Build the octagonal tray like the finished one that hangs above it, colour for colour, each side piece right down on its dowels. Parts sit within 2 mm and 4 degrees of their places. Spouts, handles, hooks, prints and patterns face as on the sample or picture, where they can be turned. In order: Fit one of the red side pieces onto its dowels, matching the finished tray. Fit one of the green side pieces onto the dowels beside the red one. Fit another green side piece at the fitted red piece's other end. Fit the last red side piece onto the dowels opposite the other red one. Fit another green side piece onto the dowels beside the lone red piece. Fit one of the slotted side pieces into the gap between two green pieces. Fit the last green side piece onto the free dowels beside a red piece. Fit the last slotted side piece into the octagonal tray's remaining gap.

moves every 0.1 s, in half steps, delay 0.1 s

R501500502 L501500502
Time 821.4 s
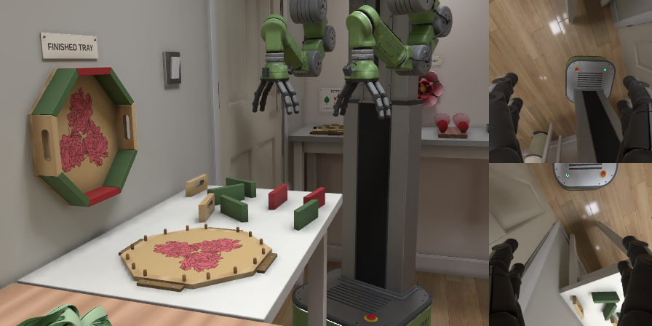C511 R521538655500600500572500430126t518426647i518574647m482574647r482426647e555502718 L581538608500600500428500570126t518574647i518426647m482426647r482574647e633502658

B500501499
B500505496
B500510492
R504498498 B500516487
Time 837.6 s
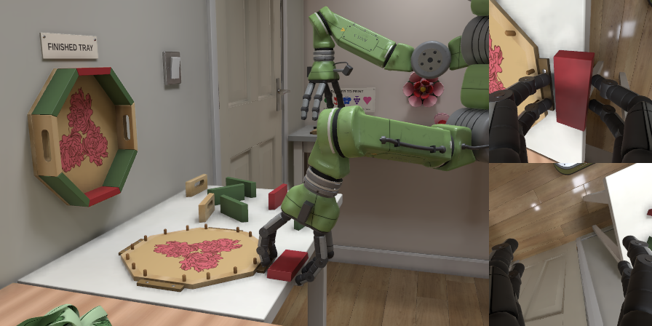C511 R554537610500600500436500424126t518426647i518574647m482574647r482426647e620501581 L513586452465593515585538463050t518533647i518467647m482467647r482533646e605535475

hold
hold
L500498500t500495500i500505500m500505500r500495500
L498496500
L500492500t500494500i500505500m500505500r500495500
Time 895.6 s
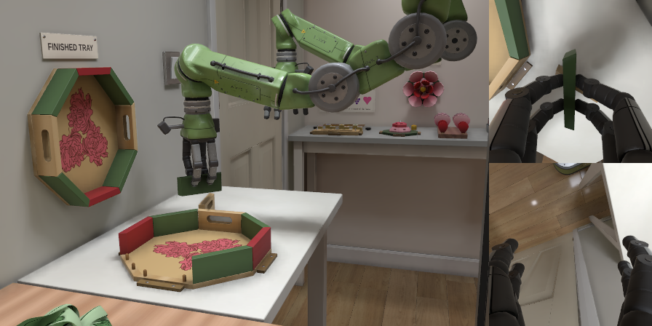C511 R528537620500600500436500424126t518426647i518574647m482574647r482426647e594501590 L468564519500600500450500586007t519510645i518487646m482488646r482511646e542513498

L458498393498432500500
L458496393498432500500
L458498393498432502500
L460498393498432502500
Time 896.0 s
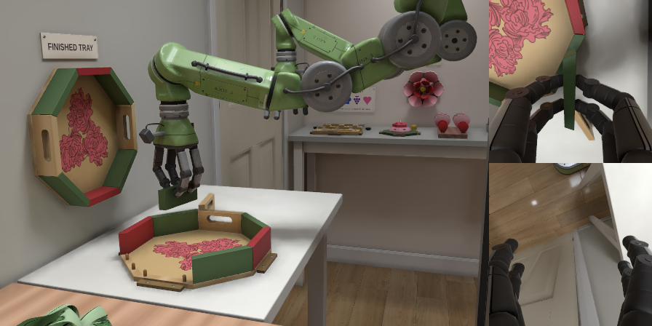C511 R528537620500600500436500424126t518426647i518574647m482574647r482426647e594501590 L458564493500600500412500547007t519510645i518487646m482488646r482511646e535511490

L460498393498432500500
L458498393500430500500
L458498395500430502500
L460496395498432502500
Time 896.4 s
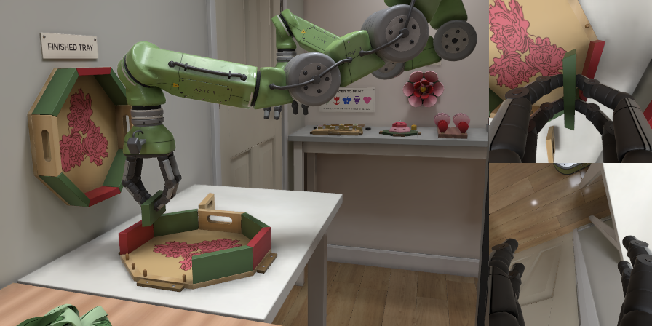C511 R528537620500600500436500424126t518426647i518574647m482574647r482426647e594501590 L450564474501600501400501504007t519510645i518487646m482488646r482511646e526507481

L462496401498436502500
L464496409498440502500
L472498431498454502500
L483500454500470502500
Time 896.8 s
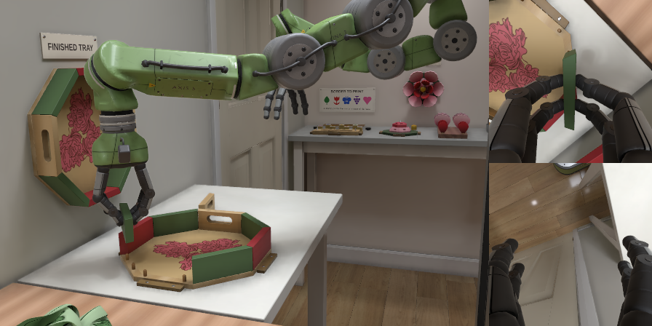C511 R528537619500600500436500424126t518426647i518574647m482574647r482426647e594501590 L442564455500600500407500463007t519510645i518487646m482488646r482511646e517498472

L493514478500484500500
L500526492
L502530500
L502528502
